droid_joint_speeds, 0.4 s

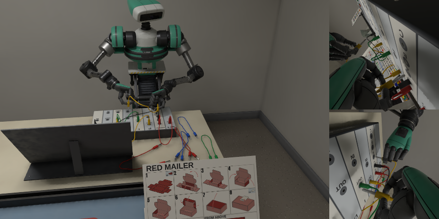R joints 47 43 -37 93 85 -51 -95, 615 -140 153, 74 14 -66, -18 98 1, 2, tips 17 34 107, 18 56 108, 6 45 63, -10 43 56, -22 42 51. L joints 36 28 -46 99 24 -28 -64, 619 26 118, 95 3 -30, -1 100 7, 2, tips 18 -34 107, 18 -57 109, 7 -45 63, -10 -43 56, -22 -42 50. Torso joints 264. Base. Camera 2098 -107 924, -87 10 -48, 12 99 0

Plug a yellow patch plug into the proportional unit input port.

[0.00, 0.00, 0.00, 0.00, 0.00, 0.00, 0.00, 1.00, 0.000, 0.000, 0.000, 0.000, 0.000, 0.000, 0.000, 0.000, 0.000, 0.000, 0.000, 0.000, 0.000, 0.000, 0.000, -0.03, -0.02, 0.00, -0.04, -0.05, 0.04, 0.00, 1.00, 0.000, 0.008, 0.004, 0.000, -0.005, 0.003, 0.000, 0.000, 0.000, 0.000, 0.000, 0.000, 0.000, 0.000, 0.000, 0.000, 0.000, 0.000, 0.000]
